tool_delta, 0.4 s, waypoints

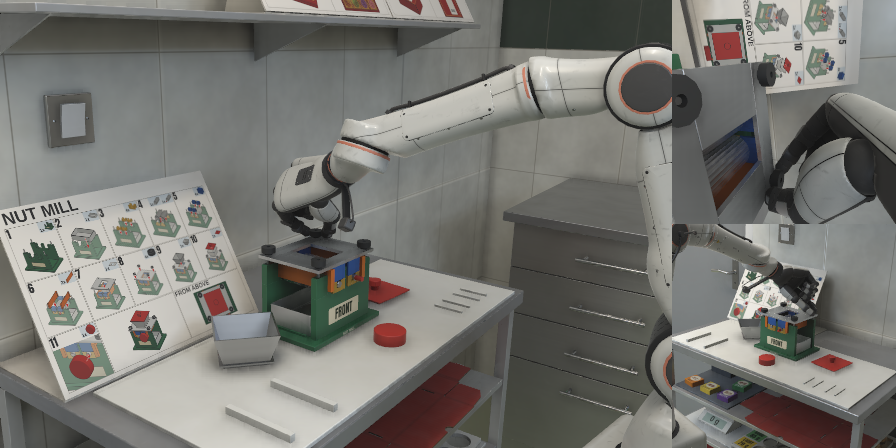R -34 364 1254, 19 70 69, -96 -1 28, 7, tips 20 45 177, 22 86 178, 9 62 105, -14 57 93, -30 56 85. Base. Camera 530, 0 27 96, 100 -2 0

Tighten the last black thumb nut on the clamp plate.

R500501500517499516493t507543483i507463483m500499491r500500493l501501493 B500500500
